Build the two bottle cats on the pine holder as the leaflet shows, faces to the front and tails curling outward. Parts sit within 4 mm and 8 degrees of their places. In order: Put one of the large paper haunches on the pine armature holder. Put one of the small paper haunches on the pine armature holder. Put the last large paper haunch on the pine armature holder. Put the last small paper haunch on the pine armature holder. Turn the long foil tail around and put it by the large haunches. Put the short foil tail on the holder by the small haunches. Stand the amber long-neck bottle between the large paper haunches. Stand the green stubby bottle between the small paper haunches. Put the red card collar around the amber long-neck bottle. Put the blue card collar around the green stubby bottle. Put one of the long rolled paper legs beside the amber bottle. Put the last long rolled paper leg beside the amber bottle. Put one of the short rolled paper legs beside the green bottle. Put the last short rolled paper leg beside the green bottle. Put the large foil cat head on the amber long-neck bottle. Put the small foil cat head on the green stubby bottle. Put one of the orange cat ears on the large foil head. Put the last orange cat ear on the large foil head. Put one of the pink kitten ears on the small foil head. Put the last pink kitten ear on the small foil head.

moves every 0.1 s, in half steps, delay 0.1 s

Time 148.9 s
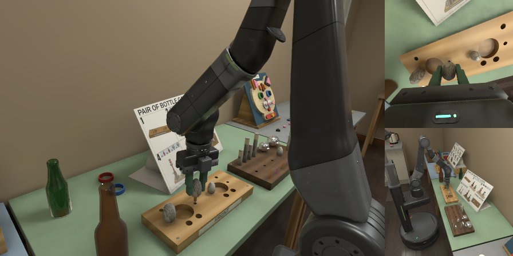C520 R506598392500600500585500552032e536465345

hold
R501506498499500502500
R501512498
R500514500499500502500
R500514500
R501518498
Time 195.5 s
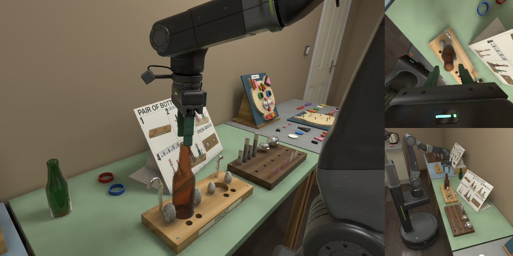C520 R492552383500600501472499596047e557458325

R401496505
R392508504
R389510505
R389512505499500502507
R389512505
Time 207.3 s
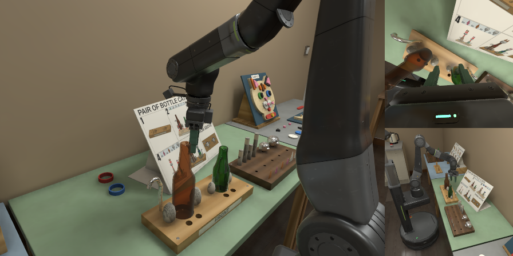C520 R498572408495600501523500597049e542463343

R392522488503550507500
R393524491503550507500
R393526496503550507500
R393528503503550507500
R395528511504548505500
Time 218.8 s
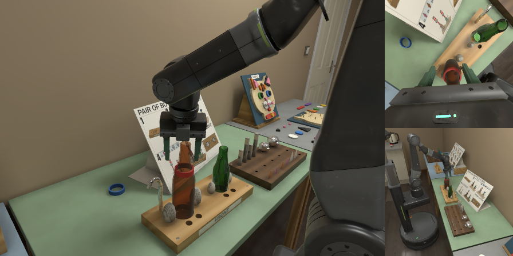C520 R493571393499598520600500503066e547460332

R435526542502500501508
R425532539
R420538536
R416542533500500500500
R413544531
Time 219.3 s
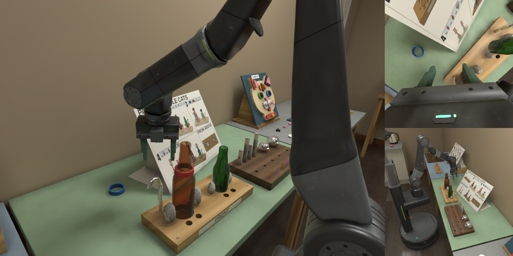C520 R472581405500598520600500502074e526468343

R410546532
R410550529502500501500
R411554528
R419554526
R435550522
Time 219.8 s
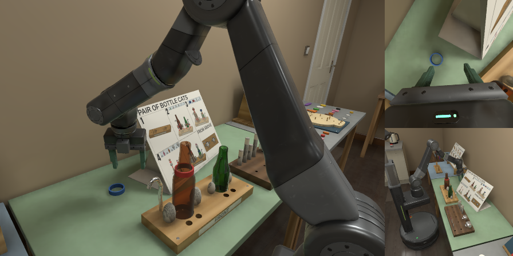C520 R450594412500598521600499502074e504482353

R457546513
R481542505
R497532501
R503520499
R503510499
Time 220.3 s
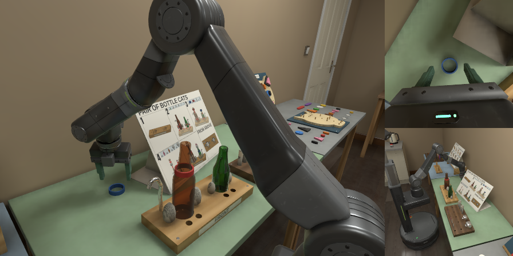C520 R442605414500598521600500502074e497489356

hold
R501500498
hold
hold
R502510497
R503522495
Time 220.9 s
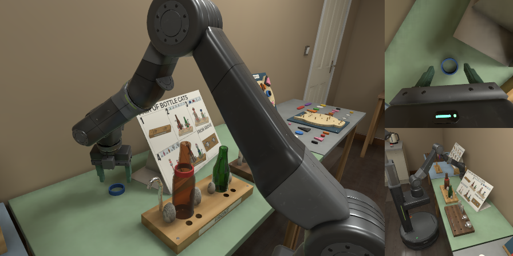C520 R442607414500598521600500502074e496490356

R503532495
R501532498
R501526498
R501516498
R503506499
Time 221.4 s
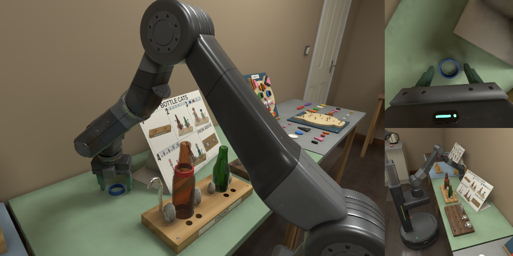C520 R442614413500598521600500502074e493493357

hold
hold
R500498500500502500472
hold
hold
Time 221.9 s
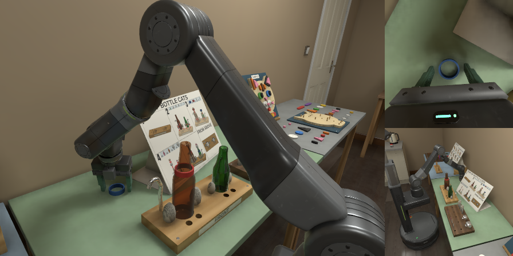C520 R442614414500598521600500501072e493494358

hold
hold
hold
hold
R501494498
R501490498
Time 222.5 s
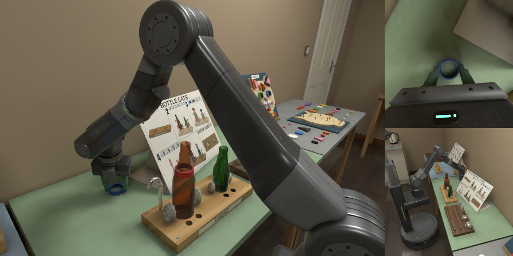C520 R442614413500598521600500501049e493493358

R501486498
R505478499
R526462495
R550448491
R569438486
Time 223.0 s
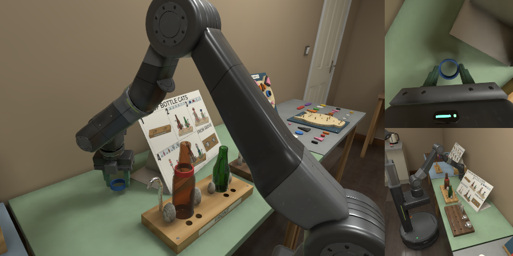C520 R449605412500598521600500501049e499487355

R583434483
R590434482
R592434483500500500500
R593436486
R596438493
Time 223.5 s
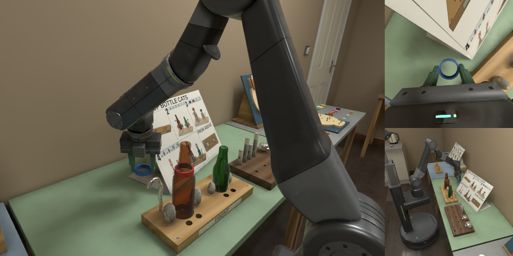C520 R473588408499598521600501502049e521471348

R596440500
R596442507
R598446508
R600448509
R601450510
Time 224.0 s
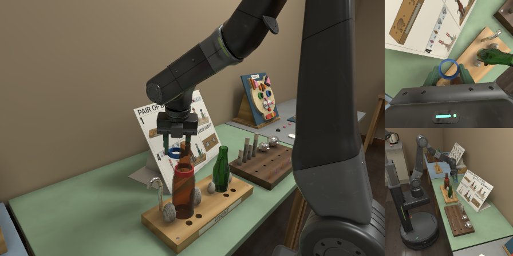C520 R496574410499598521600501502049e542462339

R601450510
R601452510
R599456511
R585472510
R566490507
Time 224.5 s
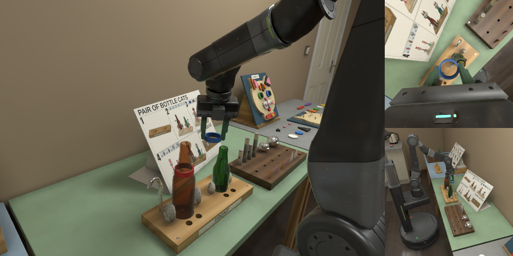C520 R524563413499598521600501502049e558459330

R537512504
R513524501
R500524500
R500516500
R500510500
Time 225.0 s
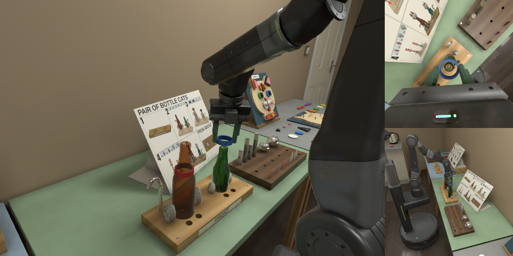C520 R527568414499598521600500502049e557459331

R501506498
R499502497500498500500
hold
R500498500500500500500
hold
R500500500
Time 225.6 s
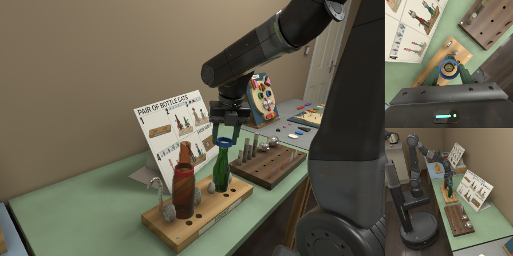C520 R527568414499598521600500502049e557459331

R499506497
R499512495498500499500
R500516496
R499520497
R501526498
R501534498
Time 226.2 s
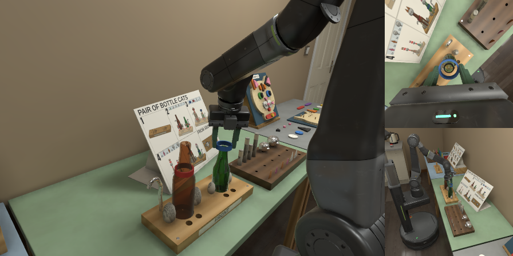C520 R527572413500598520600500502049e555459334

R500540500
R498544499
R499540497
R501530498
R501520498
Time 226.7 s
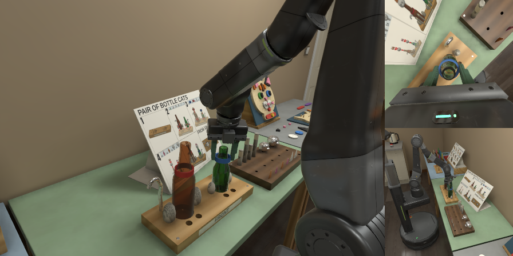C520 R527583413500598520600500502049e550461341

R501512498
R500504500
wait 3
R499500497500500500517
hold
R500500500
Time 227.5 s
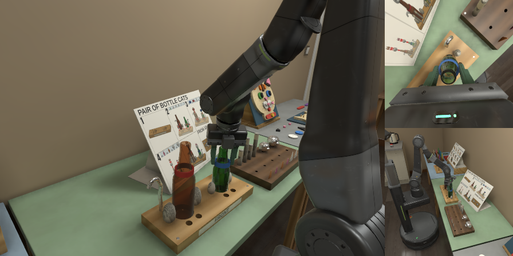C520 R527586413500598520600500502049e549461342

hold
hold
hold
R501496498
R501492498
R501484498
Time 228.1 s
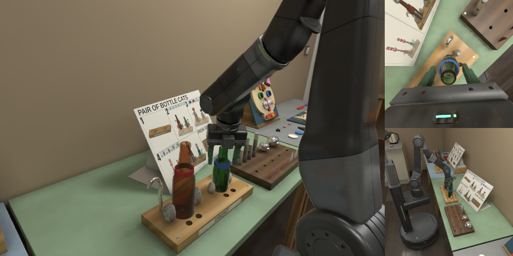C520 R527585413500598520600500502066e550461342

R498478499
R502476513500496500500
R507476535500490500500
R516478554502480501500
R525480567503472502500
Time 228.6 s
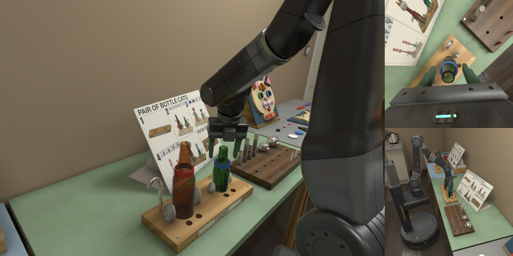C520 R528579420498598520599500510066e551461342

R536482571504466500466
R545486572504464500500
R551490571504464500500
R554492568504466500500
R557494565504466500500
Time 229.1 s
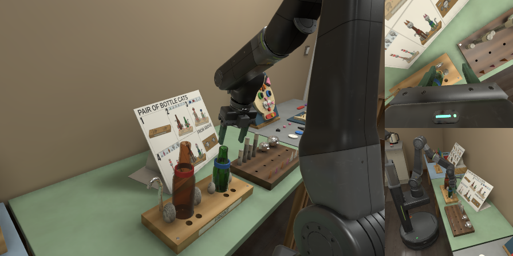C520 R540576439490597522591500541038e554463353

R558498563503464502500
R555502559503464502500
R550506556504464500500
R544512548504468500500
R537520539502476501500
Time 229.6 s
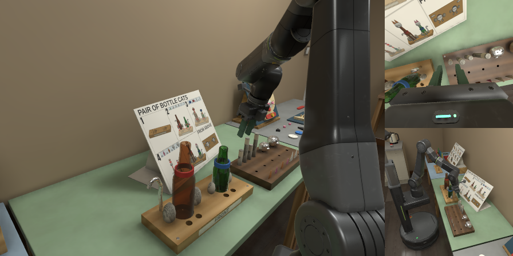C520 R553577454482596520575500566032e559468367

R525528525502486501500
R510536511
R502534501
R499530497
R499520497
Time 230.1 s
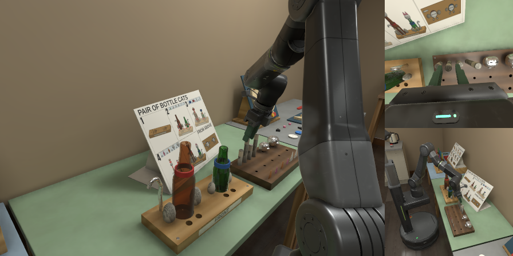C520 R557585459480596519569500572032e560472375

R499512497
hold
hold
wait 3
R499498497
hold
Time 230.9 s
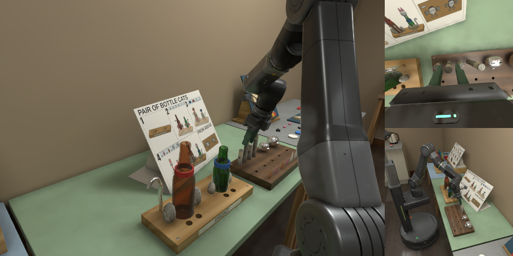C520 R557588459480596519569500572032e560473375

hold
hold
R499498497500500500479
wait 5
R501494498500500500494
R501486498
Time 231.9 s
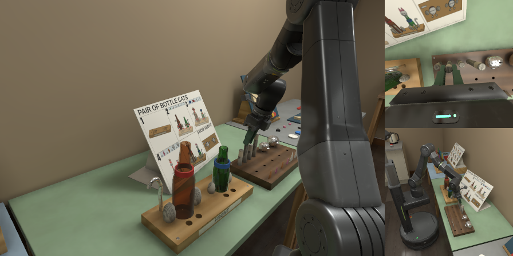C520 R557587459480596519569500572016e560473375

R498474499
R498462499
R502456485
R508460460
R502468431
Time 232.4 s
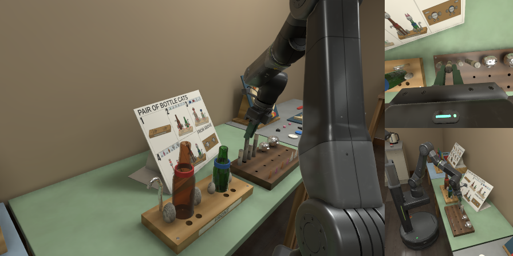C520 R558579457480596519569500572016e560469368

R488476408
R474482397
R463488395
R456492399
R452492398
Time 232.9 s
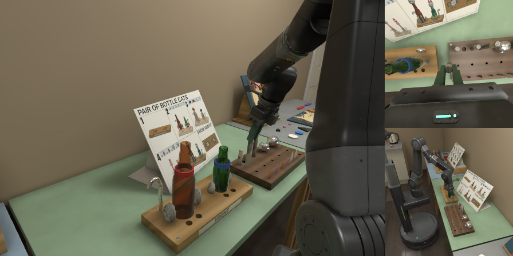C520 R551574430480596519569500572016e560461345

R448492401
R445494401
R443496405
R440496407
R433494410
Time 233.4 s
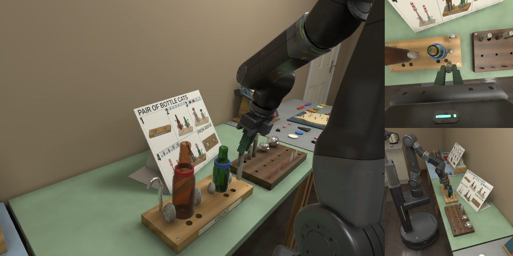C520 R538573406480596519569500572016e564458322

R428496414497498501500
R426498418
R422498420
R419500422
R416502426
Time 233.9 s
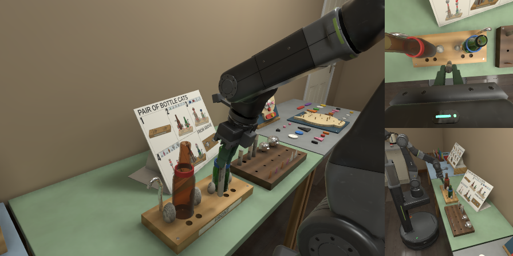C520 R519572384481596519569500572016e574459314

R421508438
R431514456
R450522474
R475528492
R491528499
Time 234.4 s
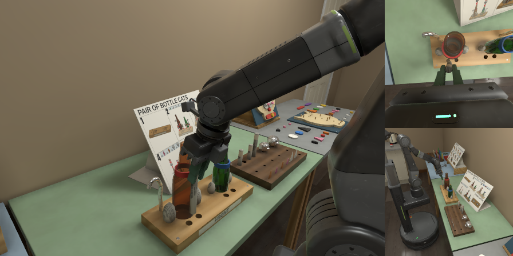C520 R503576371480596518569500573016e569458319

R499520502
R500512500
R500506500
R500504500
hold
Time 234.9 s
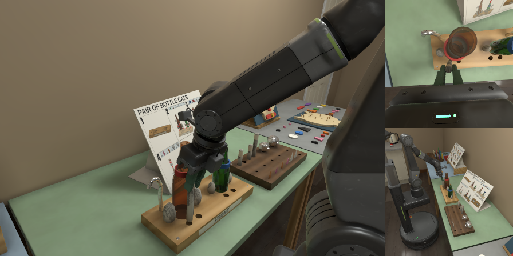C520 R502580371480596518569501573016e565458321

hold
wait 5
R499506502
R501512503
R501516503
R500516500
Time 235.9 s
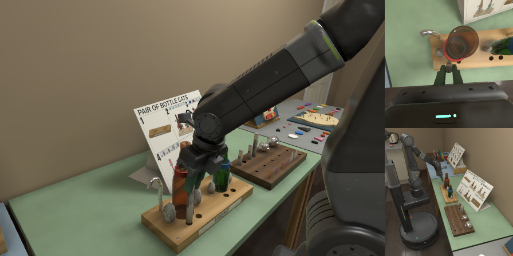C520 R502582371480596518569501573016e563458322

R501520498
R501522498
R500518500
R500512500
R500506500
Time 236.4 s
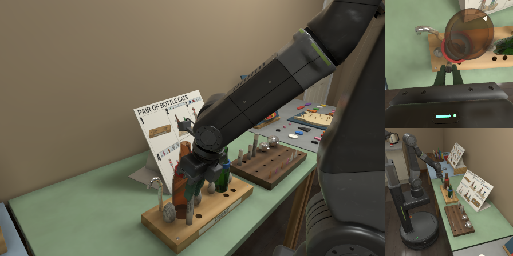C520 R502587371480596518569501573016e558458324

hold
hold
R500500500500500500514
R500500500500500500511
hold
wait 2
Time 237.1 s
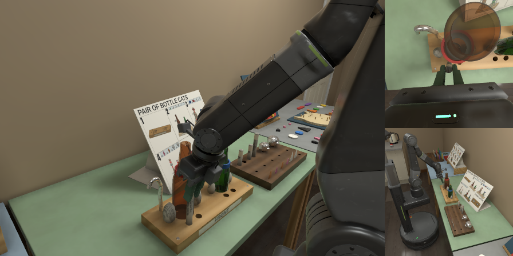C520 R502588371480596518569501573027e557458324

hold
R500494500
R500486500
R501474498
R501462498
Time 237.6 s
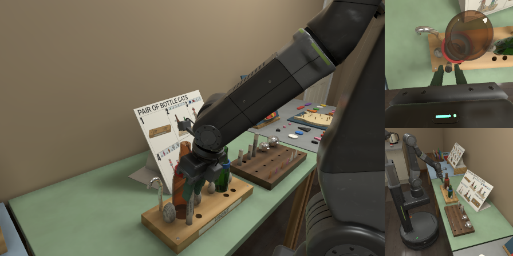C520 R502584371480596518569501573027e561458323

R513454510
R532454529
R550462552
R566478568
R573492580
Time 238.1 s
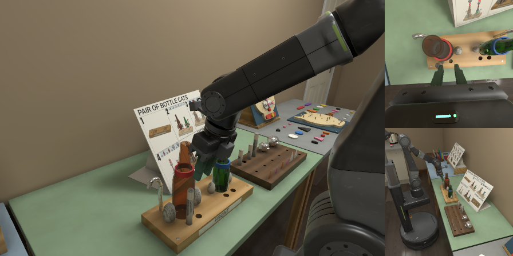C520 R512574381479596518569501573027e570458317

R576498583
R575500585501500498505
R574500587
R572500589
R570502589
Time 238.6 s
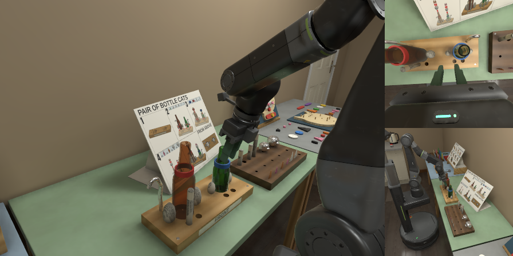C520 R531574404479596518568502573027e562458325

R566502592
R562502594503502499500
R558502596
R557502598
R555502599
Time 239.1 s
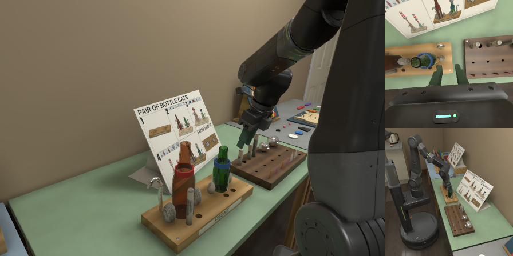C520 R549574432479596518569501573032e559461345

R553502598
R553502598
R553502598
R553502598
R552504595
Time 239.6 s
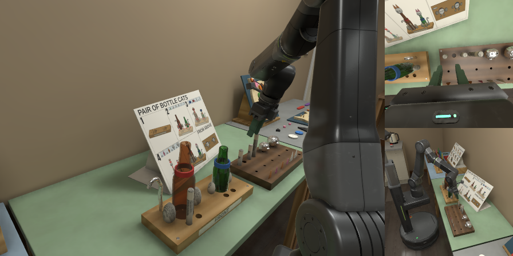C520 R561575456479596518569501573032e562469367

R549514586
R538526572
R525536548
R511540521
R502536504
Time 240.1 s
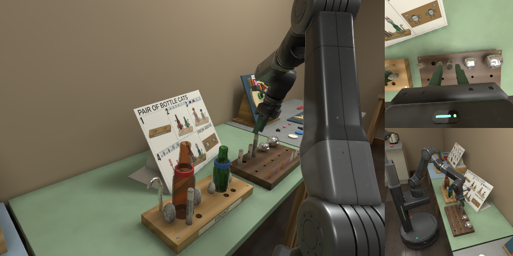C520 R570584472479596518569501572032e565478383

R499528497
R499520497
R499512497501500498500
R499504497
R499500497
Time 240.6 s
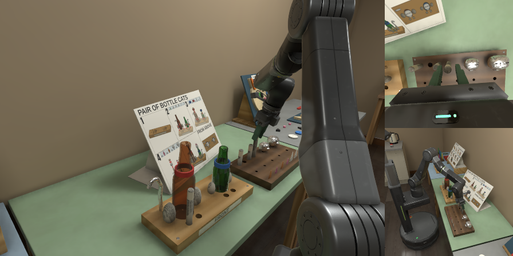C520 R570588472480596519569500572032e565479385

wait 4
R499496497
hold
hold
R499500497
hold
R499498497
R499498497
R498498496500500500479
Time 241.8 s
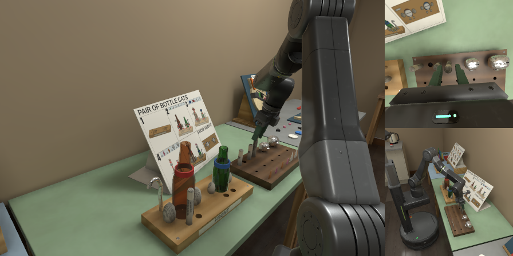C520 R570588472480596519569500572032e565479385

hold
hold
hold
hold
hold
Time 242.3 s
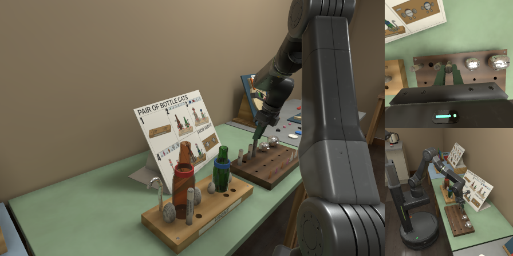C520 R570588472480596519569500572016e565479385

hold
R499490497500500500494
R499480497
R501466498
R501458494
R505458473
R507466450
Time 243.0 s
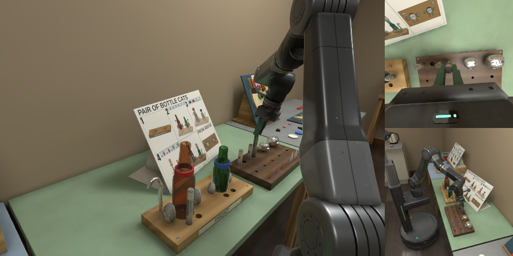C520 R570580471480596519569500572016e565475380

R498474431
R483480417
R465484411
R452488405
R446492404
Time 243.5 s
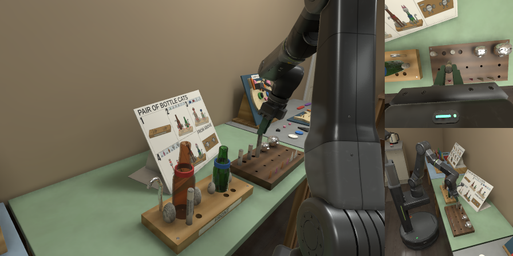C520 R566575451480596519569500572016e563466361

R442492404
R441494405
R441494405499500502500
R441496405
R441496405
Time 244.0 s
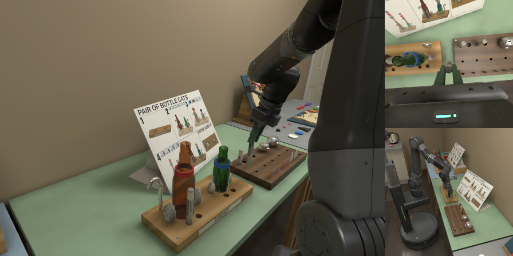C520 R549573423480596519569500572016e560460338

R438496406
R437496408
R432496412
R427498416
R422498420
